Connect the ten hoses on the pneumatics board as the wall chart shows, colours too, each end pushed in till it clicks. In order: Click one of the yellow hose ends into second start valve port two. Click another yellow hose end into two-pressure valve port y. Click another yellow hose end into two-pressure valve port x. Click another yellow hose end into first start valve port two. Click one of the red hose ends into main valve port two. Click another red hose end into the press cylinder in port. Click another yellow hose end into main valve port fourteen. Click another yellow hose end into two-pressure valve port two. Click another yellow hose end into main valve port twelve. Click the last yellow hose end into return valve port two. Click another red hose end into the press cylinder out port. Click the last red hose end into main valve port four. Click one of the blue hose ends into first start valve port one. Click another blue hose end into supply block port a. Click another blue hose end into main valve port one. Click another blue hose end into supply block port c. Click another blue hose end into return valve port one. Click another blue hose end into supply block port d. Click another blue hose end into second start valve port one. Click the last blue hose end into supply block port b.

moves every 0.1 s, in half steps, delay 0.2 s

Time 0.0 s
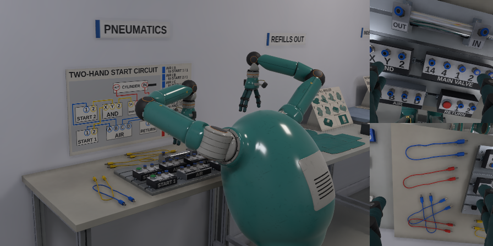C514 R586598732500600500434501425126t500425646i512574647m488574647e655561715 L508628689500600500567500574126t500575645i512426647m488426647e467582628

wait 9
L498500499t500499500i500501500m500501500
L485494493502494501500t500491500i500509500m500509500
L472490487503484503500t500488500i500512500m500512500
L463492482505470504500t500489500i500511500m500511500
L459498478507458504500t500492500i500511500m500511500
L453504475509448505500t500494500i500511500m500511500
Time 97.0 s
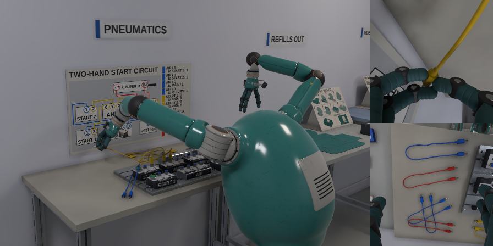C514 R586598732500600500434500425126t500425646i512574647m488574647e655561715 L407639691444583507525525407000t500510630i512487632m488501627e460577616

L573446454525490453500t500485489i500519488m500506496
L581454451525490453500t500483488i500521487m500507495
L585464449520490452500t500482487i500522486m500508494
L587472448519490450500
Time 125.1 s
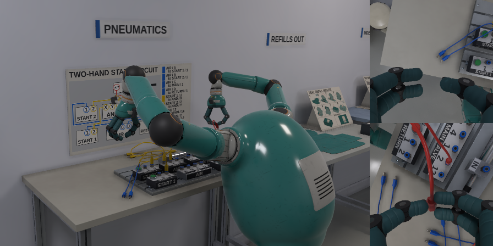C514 R544619718504597476407512535006t500487630i512511631m488511631e612578744 L448600588479596519567500574021t500520630i512481631m488482630e489573514

R412512486449490522500t500515489i500488493m500488493
R418526485451492524500
R432538487456492523500t500516488i500487492m500487493e458560503
R448548490461494522500e467560501
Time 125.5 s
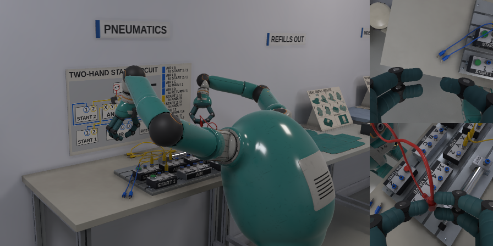C514 R525616714495580440403509521006t500487630i512511631m488511631e599586746 L448600588479596519567500574021t500520630i512481631m488482630e489573514

R465552494471496515500e479554500
R480550496484500510500t500515489i500489493m500489494e490540499
R493538496
R498512499499500502500
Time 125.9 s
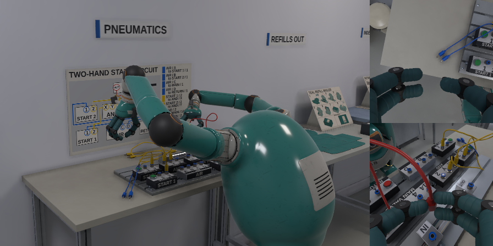C514 R510625711488554417401498514006t500487630i512511631m488511631e591599746 L448600588479596519567500574021t500520630i512481631m488482630e489573515

hold
hold
R500500500
hold
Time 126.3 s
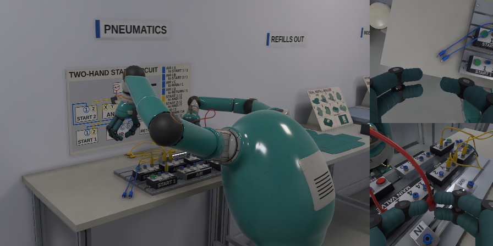C514 R509630711487552415401497514006t500487630i512511631m488511631e590602746 L448600588479596519567500574021t500520630i512481631m488482630e490573514

hold
R500500503
R505502512510500498500
R510506525518502494500
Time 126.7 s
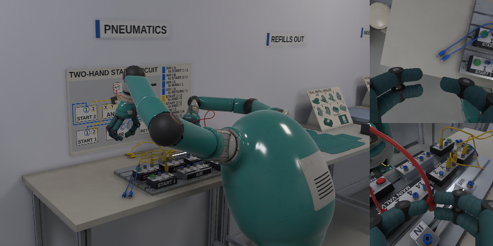C514 R509630711487552416401497514006t500487630i512511631m488511631e590602746 L448600588479596519567500574021t500520630i512481631m488482630e490573514

R512512529520502496500
R511520528517502496500
R509520521
R505518512
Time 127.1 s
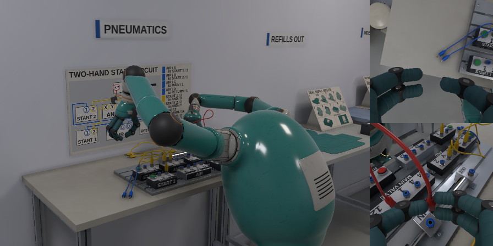C514 R511632716487562422401498514006t500487630i512511631m488511631e591600746 L448600588479596519567500574021t500520630i512481631m488482630e490573514

R503518505
R502518501
R500516500
R498514499
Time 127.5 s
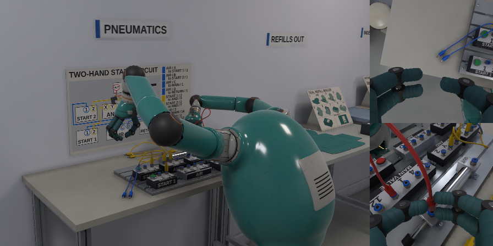C514 R512636719488563424401499515006t500487630i512511631m488511631e592601746 L448600588479596519567500574021t500520630i512481631m488482630e490573514

R500512500
R500512500
R500512500
R500514500t500516488i500488492
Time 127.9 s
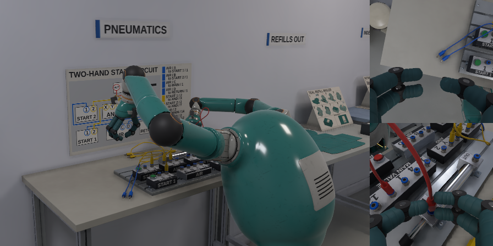C514 R512639718488563424401499515006t500487630i512511631m488511631e592602747 L448600588479596519567500574021t500520630i512481631m488482630e490573514

R500514500t500517487i500486491m500487493
Rt500519485i500485490m500486492
Rt500520484i500484489m500485491
hold
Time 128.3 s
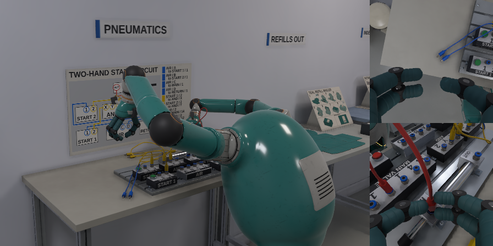C514 R512640718487563424401498515006t500487630i512511631m488511631e592603747 L448600588479596519567500574021t500520630i512481631m488482630e490573514

hold
R500508500
R500510500
R500516500
R500522500
R500526500
R500530500t500519486i500484490m500483490
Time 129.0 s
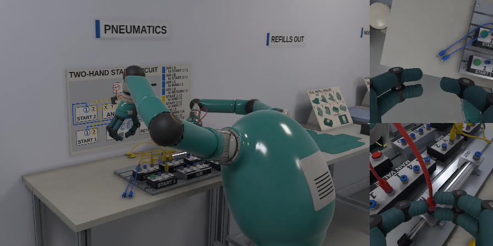C514 R512641718487563424401498515006t500488630i512511630m488511631e592603747 L449600588479596519567500574021t500520630i512481631m488482630e490573514

hold
hold
hold
hold
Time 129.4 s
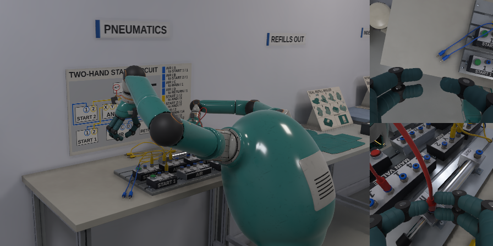C514 R512642718487563424401498515006t500488630i512511630m488511631e592604747 L449600588479596519567500574021t500520630i512481631m488482630e490573514

hold
R500510500
R500500500e496492502
R500498500
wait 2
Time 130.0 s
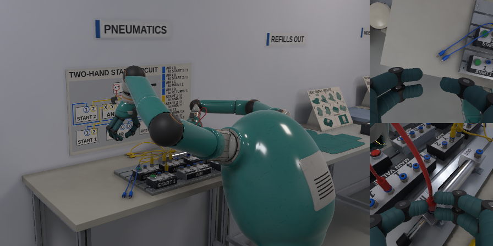C514 R512642718488564424401499515006t500488630i512511631m488511631e592603747 L448600588479596519567500574021t500520630i512481631m488482630e489573515

Rt500518487i500486491m500485491
Rt500514490i500489493m500488493
Rt500505497i500496498m500496498
R500498500t500499500i500501500m500501500
R500496503t500498500i500502500m500502500
R500494506t500496500i500504500m500504500
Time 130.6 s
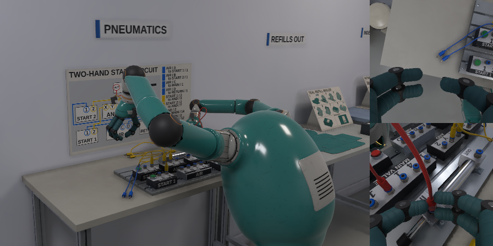C514 R512642719488563424401499515006t500487630i512511631m488511631e592603747 L448600588479596519567500574021t500520630i512481631m488482630e489574515

R501492511t500495500i500505500m500505500
R503488518t500494500i500506500m500506500
R507478535
R508466552
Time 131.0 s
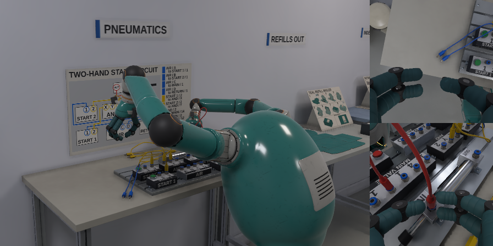C514 R513640720488563424401499515013t500484630i512514631m488514631e592602747 L448600588479596519567500574021t500520630i512481631m488482630e489574515

R508462559
R506460555502498501500t500500499
R491448532508494512500
R475436505513490524500e485466495
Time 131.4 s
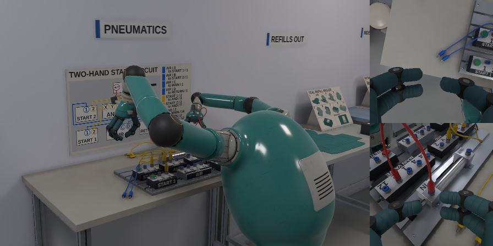C514 R514633731487563424401498515021t500480630i512518631m488518631e591600746 L448600588479596519567500574021t500520630i512481631m488482630e489574515

R454438489518486534500e481466492
R436452485523482541500e467474490
R422466483528478545500e459482486
R415474483529476546500e457488482
